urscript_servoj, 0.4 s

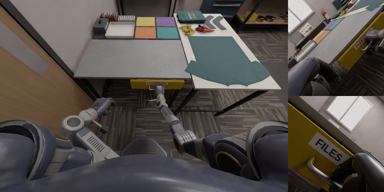R joints -13 16 -2 40 46 20 -39, 610 -117 659, 57 -1 -82, 82 -1 57, 0, tips 15 41 123, 24 53 125, 7 50 124, -10 42 56, -22 42 51. L joints 70 -37 -26 138 34 -84 -70, 326 190 893, 24 -8 -97, -91 34 -26, 27, tips 15 -26 124, 23 -68 126, 6 -68 126, -10 -40 66, -22 -39 60. Torso joints 586. Base. Head 0 60. Camera 100 -1 1430, 50 0 -87, 0 -100 0
servoj([-0.2310, 0.2847, -0.0324, 0.7050, 0.8081, 0.3574, -0.6831]) # right
rq_move(255) # right
set_thumb([0.015, 0.041, 0.123]) # right
set_index([0.024, 0.053, 0.125]) # right
set_middle([0.007, 0.050, 0.124]) # right
set_ring([-0.010, 0.042, 0.056]) # right
set_little([-0.022, 0.042, 0.051]) # right
servoj([1.2172, -0.6517, -0.4453, 2.4037, 0.5855, -1.4741, -1.2136]) # left
rq_move(183) # left
set_thumb([0.015, -0.026, 0.124]) # left
set_index([0.023, -0.068, 0.126]) # left
set_middle([0.006, -0.068, 0.126]) # left
set_ring([-0.010, -0.040, 0.066]) # left
set_little([-0.022, -0.039, 0.060]) # left
set_torso([0.586])
set_base([0.000, 0.000, 0.0000])
set_head([0.0016, 1.0477])

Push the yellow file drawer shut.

servoj([-0.2254, 0.3108, -0.0353, 0.6813, 0.8017, 0.3537, -0.6771]) # right
rq_move(254) # right
set_thumb([0.018, 0.069, 0.109]) # right
set_index([0.022, 0.044, 0.121]) # right
set_middle([0.005, 0.040, 0.118]) # right
set_ring([-0.011, 0.042, 0.057]) # right
servoj([1.2174, -0.6529, -0.4421, 2.4035, 0.5883, -1.4744, -1.2165]) # left
set_little([-0.021, -0.039, 0.060]) # left
set_base([0.000, 0.000, 0.0002])
set_head([0.0040, 1.0473])
